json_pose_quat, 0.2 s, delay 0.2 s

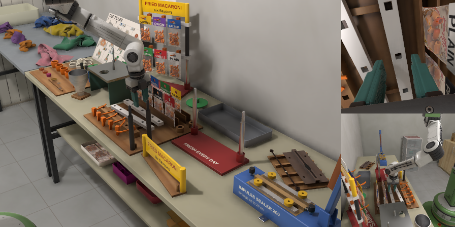R 656 177 78, 9 1 -100, 98 17 9, 39. Base. Camera 41 -1386 882, 39 80 -46, 90 -44 -2
{"arm": {"position": [0.656, 0.177, 0.078], "rotation": [0.031, 0.644, 0.764, 0.034], "gripper": 0.039}, "base": [0.000, 0.000, 0.000]}

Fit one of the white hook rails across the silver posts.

{"arm": {"position": [0.659, 0.178, 0.047]}}
